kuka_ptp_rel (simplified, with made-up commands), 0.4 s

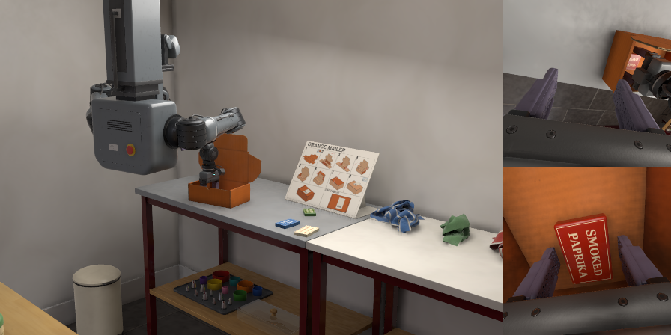R joints 93 -7 -117 68 -65 13 76, 504 53 17, 0 0 -100, -100 -3 0, 75. L joints 112 52 -111 92 -72 28 -45, 532 276 209, 1 -34 -94, 3 -94 34, 72. Torso joints 736. Base. Camera -1683 -1735 790, 80 56 -22, 58 -82 0

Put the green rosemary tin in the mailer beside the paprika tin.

R: PTP_REL {A1 4.22, A2 1.70, A3 3.23, A4 3.38, A5 -3.49, A6 1.72, A7 0.79}
L: PTP_REL {A1 -0.01, A2 -0.04, A3 0.00, A4 -0.05, A5 0.03, A6 0.00, A7 -0.01}
